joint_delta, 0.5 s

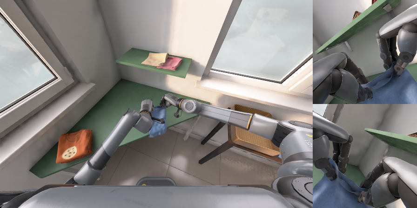R joints 42 58 -71 93 -70 -1 150, 576 -39 977, 24 44 -86, 74 49 46, 0, tips 16 37 125, 24 51 125, 6 50 125, -13 48 121. L joints 3 18 -29 118 158 56 -130, 549 32 978, 50 -11 -86, -87 -11 -48, 0, tips 16 -36 125, 24 -50 125, 6 -52 126, -13 -48 121. Torso joints 772. Base. Head 0 50. Camera 126 0 1522, 64 0 -77, 0 -100 0

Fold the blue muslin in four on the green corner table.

R428369601371591561297500t505533485i498480491m500489495r500501500 L534504516402510433524500t504467485i498519491m500512494r499499500 B500500500
